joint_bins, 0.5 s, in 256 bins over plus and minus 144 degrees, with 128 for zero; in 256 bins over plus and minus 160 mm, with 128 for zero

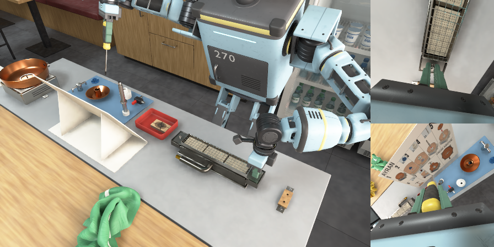R joints 145 83 -88 122 100 -101 -111, 394 -408 380, 33 1 -95, -46 -87 -17, 29. L joints 86 57 -81 119 -108 86 -28, 407 258 65, -1 0 -100, -100 1 1, 10. Torso joints 439. Base. Camera 1006 387 802, -60 -43 -67, -57 82 -1

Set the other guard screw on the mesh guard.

128 128 128 128 128 128 128 1 128 128 128 128 128 128 128 0 128 128 128 128
